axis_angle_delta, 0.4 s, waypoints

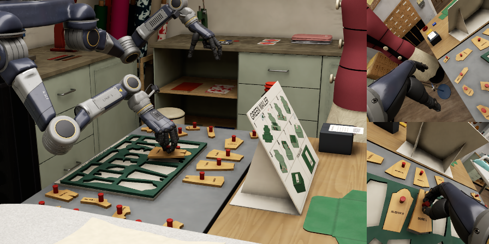R 489 42 57, 7 13 -99, 97 -24 4, 7, tips 15 36 124, 24 61 125, 6 57 126, -10 40 63, -21 39 57. L 458 502 289, 0 0 -100, -100 0 0, 96, tips 15 12 123, 23 -106 124, 6 -106 125, -10 -40 66, -21 -39 60. Base. Camera 1099 -1389 612, -35 89 -29, 93 36 -1

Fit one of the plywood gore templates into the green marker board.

right position: -0.3 -0.1 -1.0; rotation: -0.85 -0.34 -0.40 1.9; gripper: 0.0; thumb: 0.0 0.3 -0.1; index: 0.0 -0.1 0.0; middle: 0.0 -0.1 -0.1; ring: 0.0 0.0 0.0; little: 0.0 0.0 0.0
left position: 0.0 0.0 0.0; thumb: 0.0 0.0 0.0; index: 0.0 0.0 0.0; middle: 0.0 0.0 0.0; ring: 0.0 0.0 0.0; little: 0.0 0.0 0.1
